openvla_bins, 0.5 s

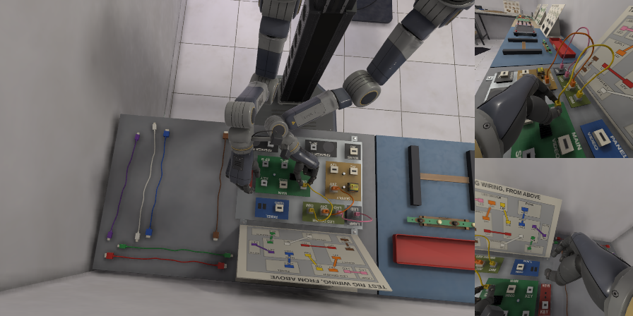R 50 71 977, 35 36 87, -37 90 -23, 17, tips 15 24 124, 15 69 125, 6 43 74, -10 40 66, -22 39 60. L 238 87 1155, 0 84 54, -100 -4 6, 3, tips 16 -34 124, 16 -58 126, 7 -45 62, -10 -43 56, -22 -42 51. Base. Camera 1206, 1 -24 -97

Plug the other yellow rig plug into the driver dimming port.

128 128 128 128 128 128 46 128 128 128 128 128 128 128 128 128 128 128 128 128 128 128 130 130 137 127 144 134 0 128 128 128 128 128 128 128 128 128 128 128 128 128 128 128 128 128 128
